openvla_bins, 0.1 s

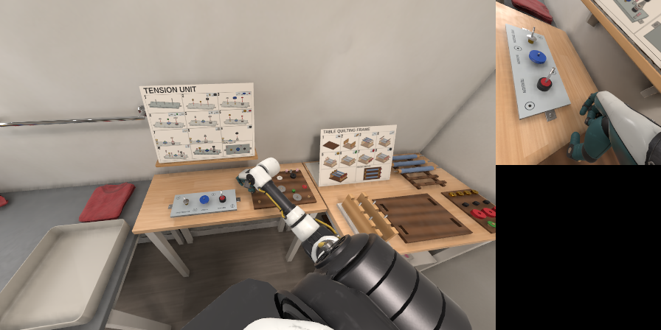R -10 117 817, -1 74 67, -74 -46 49, 21, tips 17 22 107, 17 72 108, 6 43 74, -10 40 66, -22 39 59. Base. Head -37 41. Camera 1483, 1 -74 -67

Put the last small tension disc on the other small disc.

143 122 136 128 122 123 57 128 128 128 128 128 128 128 128 128 128 128 128 128 128 128 128 128 128 128 128
